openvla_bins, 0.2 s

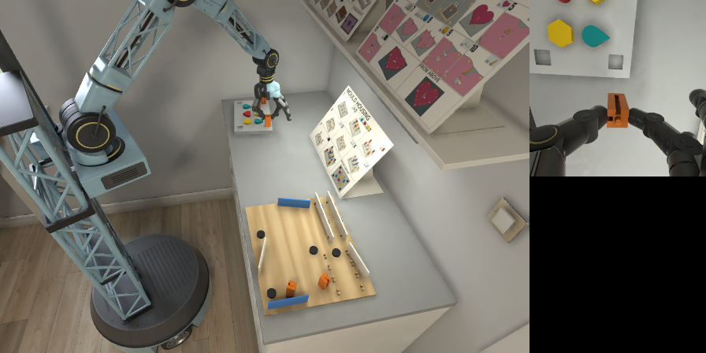R 15 -285 1450, 4 70 71, 100 -9 3, 20, tips 0 -23 175, 30 95 176, 0 20 178, -30 95 176. Camera 966, 1 -70 -71

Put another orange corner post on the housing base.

126 118 158 128 128 128 9 128 128 128 128 128 128 128 128 128 128 128 128
